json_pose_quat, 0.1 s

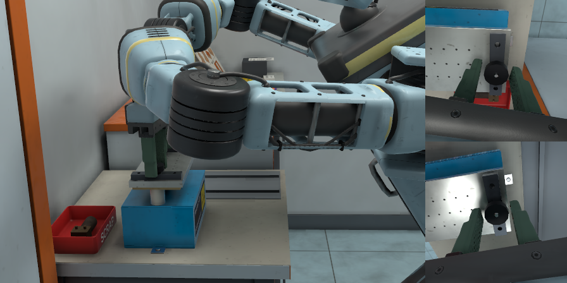R 499 -46 955, 0 0 -100, 7 -100 0, 37. L 499 121 953, -1 0 -100, 19 98 0, 38. Base. Camera 291 1144 1290, 10 -96 -27, -100 -9 -4
{"right": {"position": [0.499, -0.046, 0.955], "rotation": [0.000, -0.999, -0.035, -0.002], "gripper": 0.037}, "left": {"position": [0.499, 0.121, 0.953], "rotation": [0.003, -0.096, -0.995, 0.001], "gripper": 0.038}, "base": [0.000, 0.000, 0.000]}

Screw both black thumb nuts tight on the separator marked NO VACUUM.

{"right": {"position": [0.500, -0.046, 0.955], "rotation": [0.000, -0.996, -0.085, -0.002], "gripper": 0.040}, "left": {"position": [0.500, 0.121, 0.953], "rotation": [0.002, 0.008, -1.000, 0.004], "gripper": 0.039}}
